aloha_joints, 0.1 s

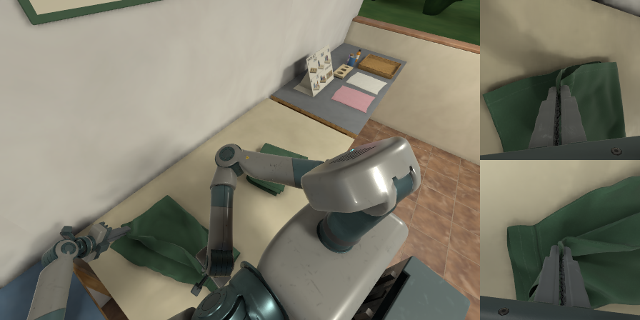R joints 76 -19 -113 118 -123 91 47, 283 181 49, 27 7 -96, 96 8 27, 3. L joints 34 60 -43 90 100 -57 26, 621 359 54, 29 -62 -73, 20 -71 68, 4. Torso joints 756. Base. Camera 58 263 955, 48 -45 -75, -64 -77 5
[0.587, 1.050, -0.755, 1.567, 1.753, -0.990, 0.446, 0.03, 1.326, -0.336, -1.969, 2.058, -2.155, 1.582, 0.826, 0.03, 0.756, 0.000, 0.000, 0.000]

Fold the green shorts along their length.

[0.552, 1.032, -0.735, 1.502, 1.821, -0.991, 0.345, 0.05, 1.291, -0.338, -1.979, 2.045, -2.183, 1.592, 0.711, 0.00, 0.756, 0.000, 0.000, 0.000]
